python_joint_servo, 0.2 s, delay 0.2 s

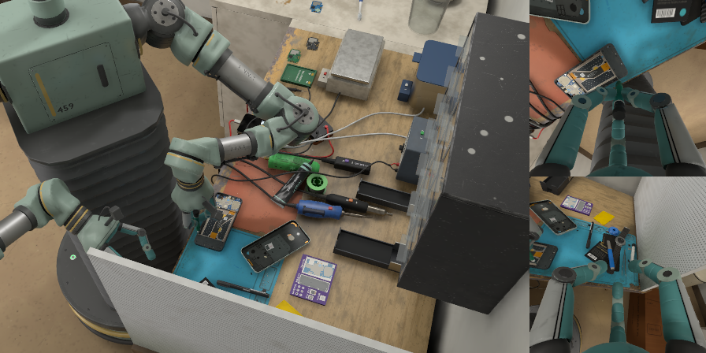R joints 78 31 -127 142 15 -94 -130, 411 -30 141, 71 50 -50, 49 -86 -15, 36, tips 0 -26 146, 23 13 147, -22 12 146. L joints 56 36 -74 134 115 -132 -88, 329 133 95, 0 0 -100, 67 -74 1, 6, tips 0 14 146, 9 -5 147, -8 -3 146. Torso joints 376. Base. Camera 1015 -79 1259, -50 29 -82, 48 87 1
right.servo_j([1.360, 0.541, -2.210, 2.482, 0.261, -1.642, -2.276])
right.gripper.move(0.036)
right.move_thumb(0.000, -0.026, 0.146)
right.move_index(0.023, 0.013, 0.147)
right.move_middle(-0.022, 0.012, 0.146)
left.servo_j([0.978, 0.624, -1.290, 2.344, 2.001, -2.307, -1.532])
left.gripper.move(0.006)
left.move_thumb(0.000, 0.014, 0.146)
left.move_index(0.009, -0.005, 0.147)
left.move_middle(-0.008, -0.003, 0.146)
torso.move(0.376)
base.move(0.000, 0.000, 0.000)

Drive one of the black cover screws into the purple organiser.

right.servo_j([1.361, 0.541, -2.210, 2.481, 0.261, -1.640, -2.276])
right.move_thumb(0.000, -0.025, 0.146)
right.move_index(0.022, 0.013, 0.146)
left.servo_j([1.084, 0.627, -1.434, 2.335, 1.916, -2.137, -0.514])
left.gripper.move(0.033)
left.move_thumb(0.001, -0.020, 0.122)
left.move_index(-0.021, 0.021, 0.115)
left.move_middle(0.017, 0.017, 0.122)
